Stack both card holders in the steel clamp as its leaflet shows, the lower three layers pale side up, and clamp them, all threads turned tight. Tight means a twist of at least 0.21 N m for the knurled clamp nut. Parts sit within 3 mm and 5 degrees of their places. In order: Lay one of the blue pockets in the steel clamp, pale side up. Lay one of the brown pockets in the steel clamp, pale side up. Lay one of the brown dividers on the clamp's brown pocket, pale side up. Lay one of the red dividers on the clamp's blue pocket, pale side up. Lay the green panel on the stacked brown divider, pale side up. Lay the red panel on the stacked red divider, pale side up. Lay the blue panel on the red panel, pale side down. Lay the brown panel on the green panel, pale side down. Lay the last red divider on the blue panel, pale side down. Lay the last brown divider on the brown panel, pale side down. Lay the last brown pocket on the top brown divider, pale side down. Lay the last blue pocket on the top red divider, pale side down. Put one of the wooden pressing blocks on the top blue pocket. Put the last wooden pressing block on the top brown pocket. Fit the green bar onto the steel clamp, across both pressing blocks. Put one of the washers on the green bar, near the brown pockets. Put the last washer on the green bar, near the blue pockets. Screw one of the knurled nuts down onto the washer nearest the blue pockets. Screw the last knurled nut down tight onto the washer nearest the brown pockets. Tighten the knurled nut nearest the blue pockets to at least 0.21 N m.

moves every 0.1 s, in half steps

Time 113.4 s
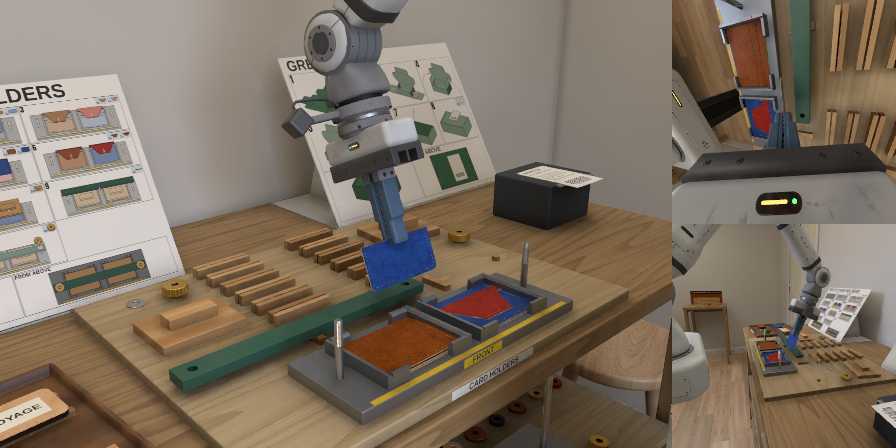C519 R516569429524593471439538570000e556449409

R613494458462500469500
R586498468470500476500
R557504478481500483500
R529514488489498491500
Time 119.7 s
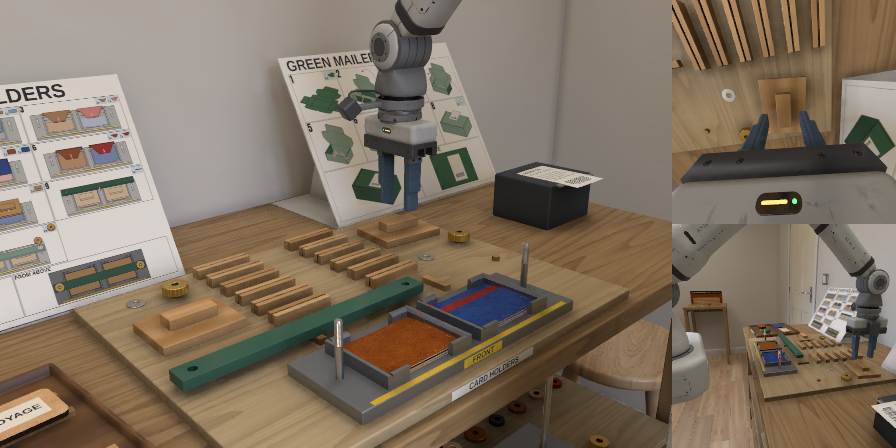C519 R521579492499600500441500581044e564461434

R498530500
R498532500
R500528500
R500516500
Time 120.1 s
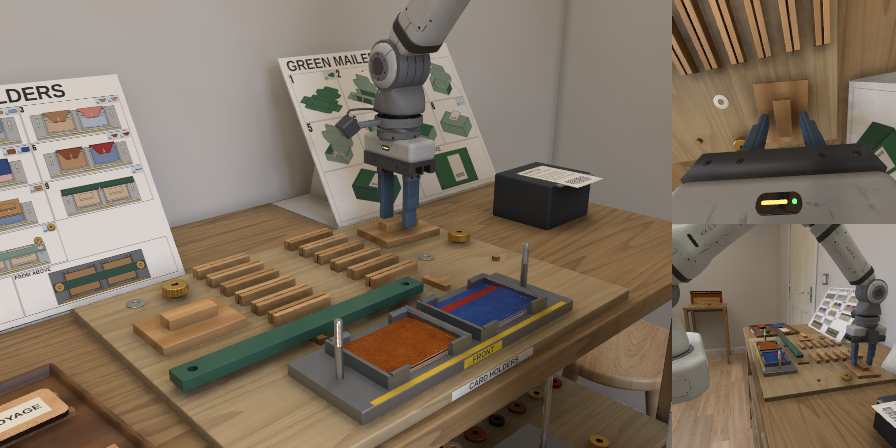C519 R521585492500600500443500582044e562464436

R500506500
R500502500
R500502500500502500469
hold
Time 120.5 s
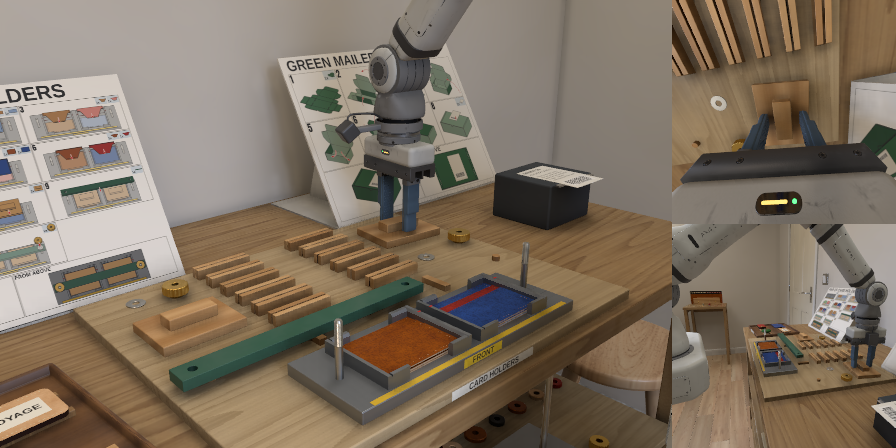C519 R521586492500600500443500582044e562465437

hold
hold
hold
hold
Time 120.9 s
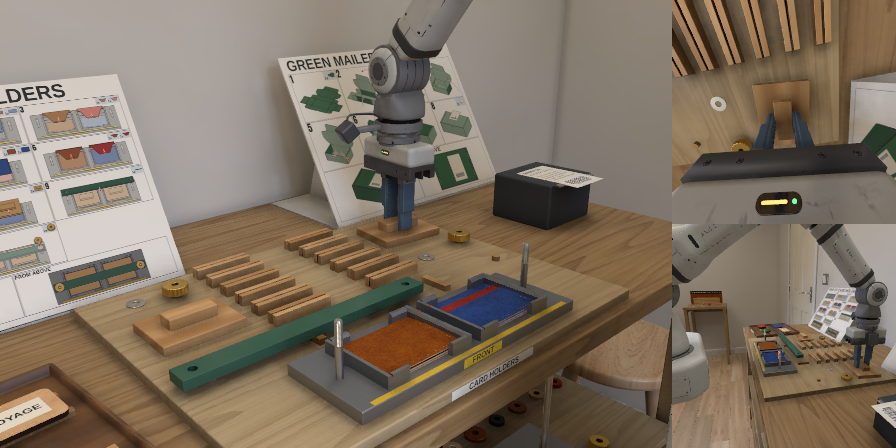C519 R521586492500600500443500582024e562465437

hold
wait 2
R502482500
R502460498
R501422492
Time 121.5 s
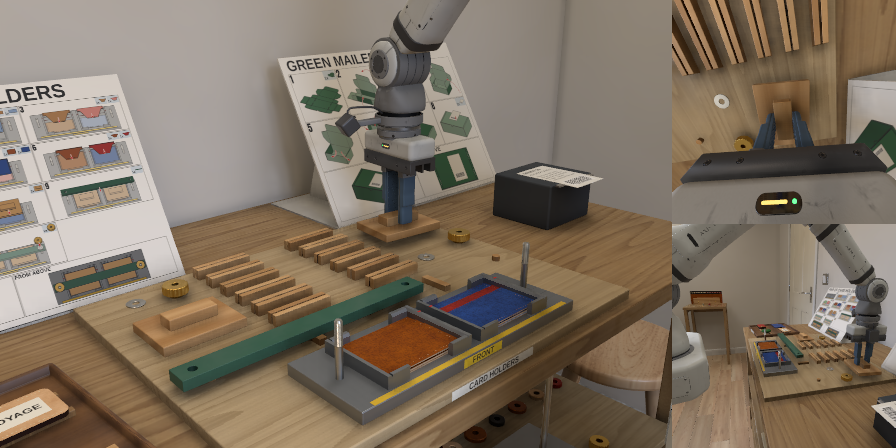C519 R521582492499600500443500582023e563463435

R505392482500498500500
R513392451
R520416416500496500500
R527452392500494500500
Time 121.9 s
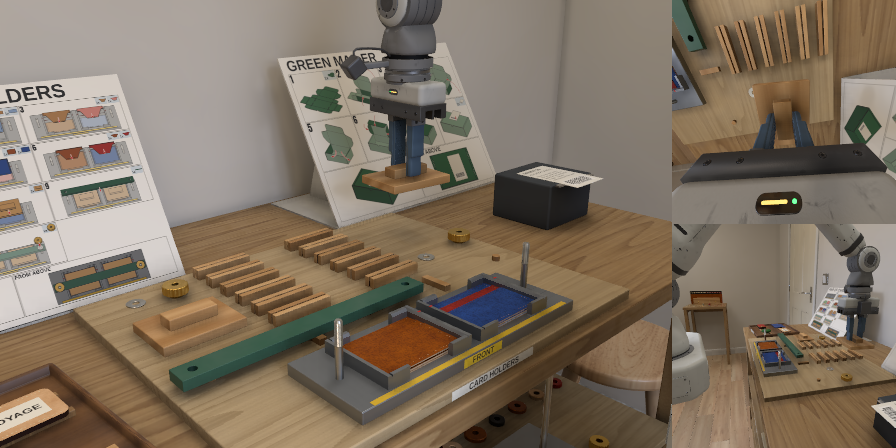C519 R524562482499600500442499581023e570448422

R532480378498494498500
R531496372498494498500
R531500372
R533504371500496500500
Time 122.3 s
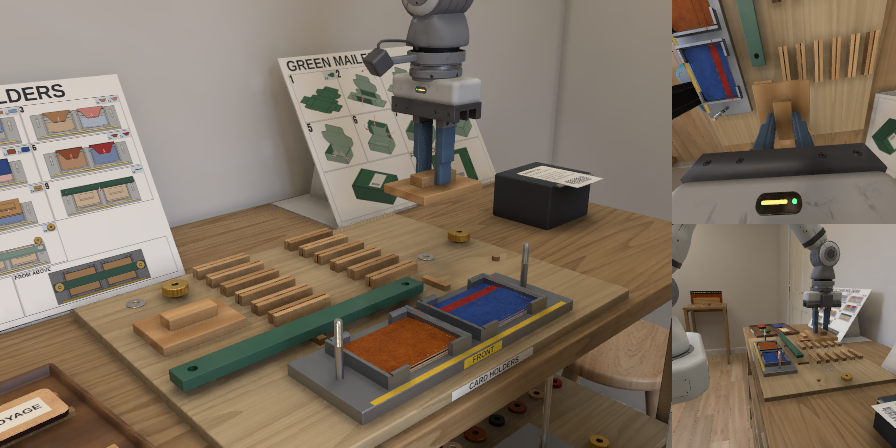C519 R530559455500600500439500579023e577436406

R533510373500494500500
R530532378498494500500
R526554388498494500500
R522566414
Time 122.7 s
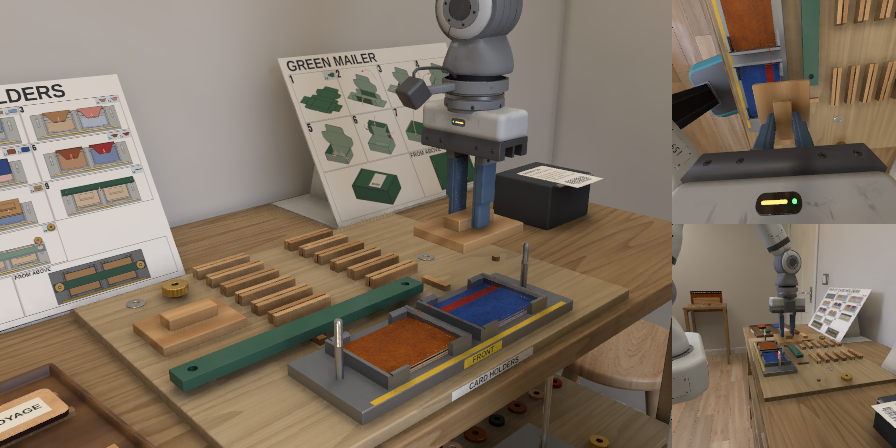C519 R537566429500600501436499576023e580432394

R516562441498498500500
R508544469
R501524490
hold
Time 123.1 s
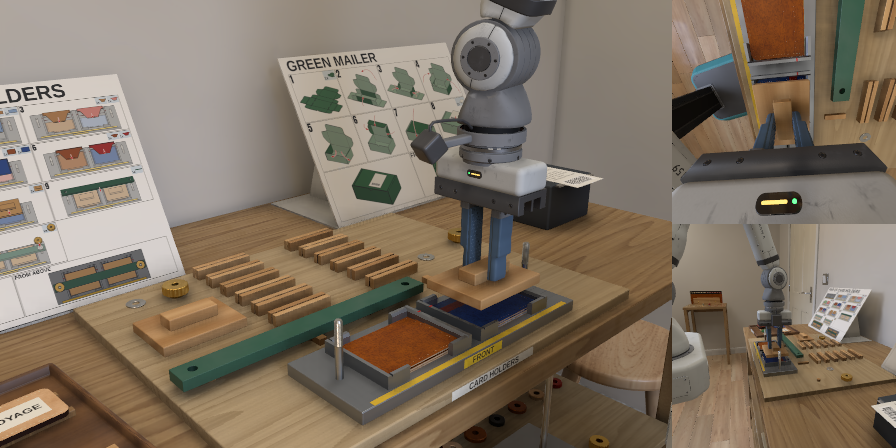C519 R539576420500600500435500576023e574434396

hold
hold
hold
R500500500
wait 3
R500502500
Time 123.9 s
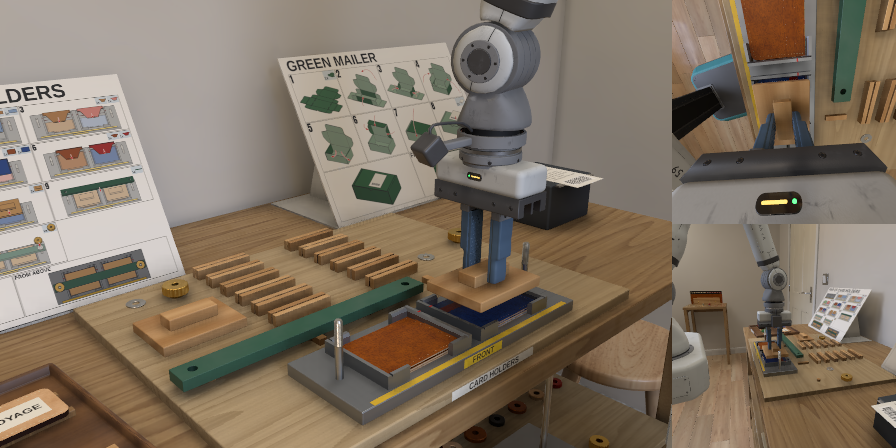C519 R539576420500600500435500576023e574434396

R500506500
R498514500
R500518500
R500518500
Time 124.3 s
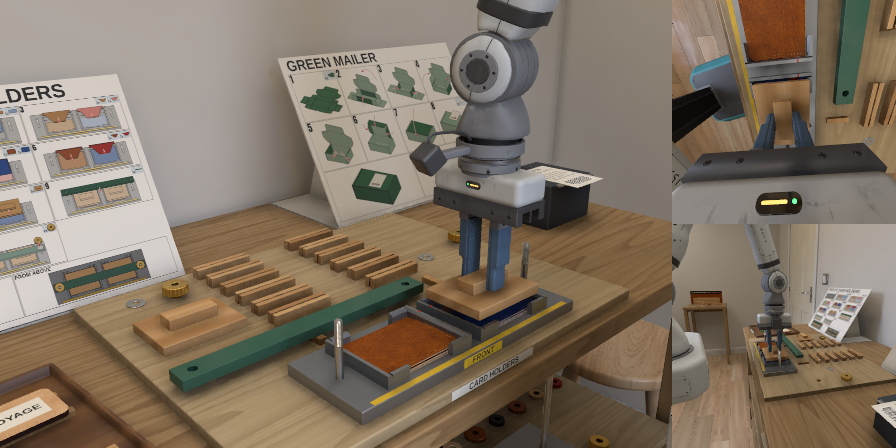C519 R539579420500600500435500576023e571436398

R500514500
R500510500
hold
hold
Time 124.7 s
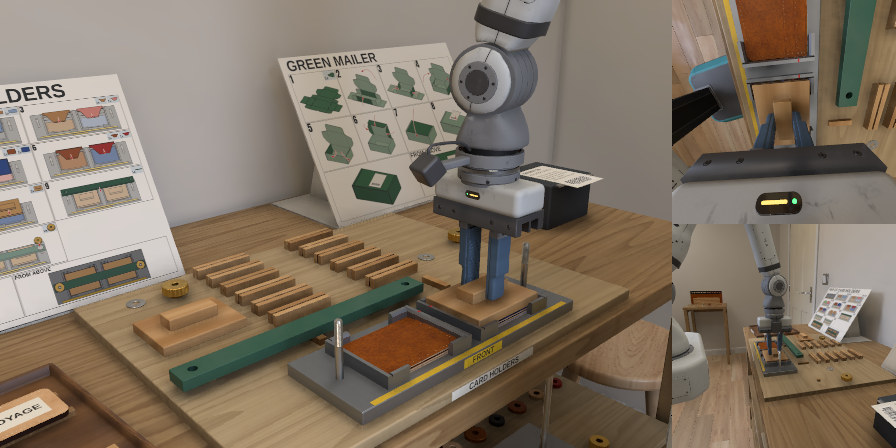C519 R539581421500600500435500576023e570437399

R500502500500500500517
hold
hold
hold
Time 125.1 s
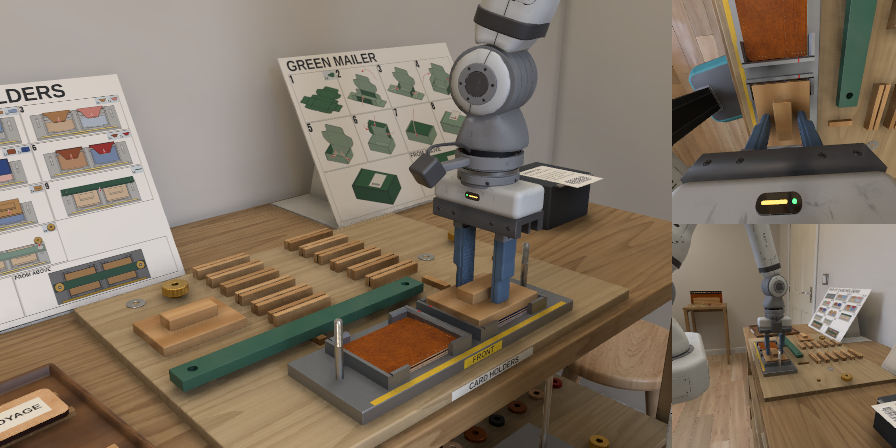C519 R539582421500600500435500576040e569437400

hold
hold
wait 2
R500484500
R498468500
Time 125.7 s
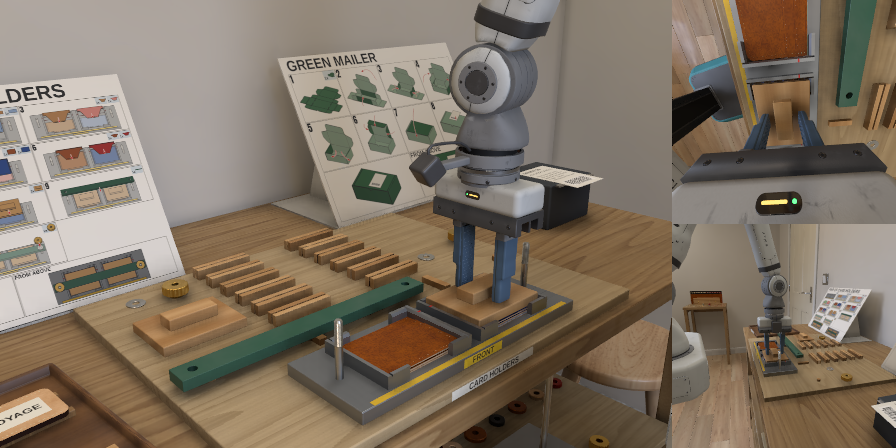C519 R539580421500600500435500576040e570437399

R488460499
R470464500500500500504
R438480500
R410494498
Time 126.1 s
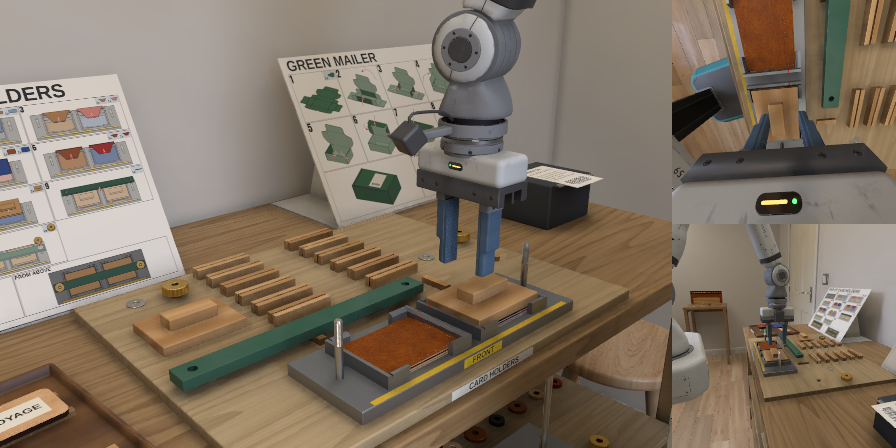C519 R532573420499600500435500576044e572435395

R390500498
R382500498
R379500496
R379500496
